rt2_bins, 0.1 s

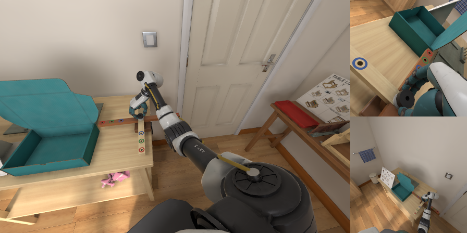R 602 -254 106, 0 0 -100, 30 95 0, 24, tips 14 27 124, 24 67 125, 6 66 125, -10 40 60, -21 40 54. Base. Head -40 42. Camera 84 -57 622, 53 -47 -70, -64 -77 4

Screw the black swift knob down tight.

0 128 128 128 128 128 87 230 128 126 128 128 129 128 128 129 128 128 128 127 128 128 128 128 128 128 128 128
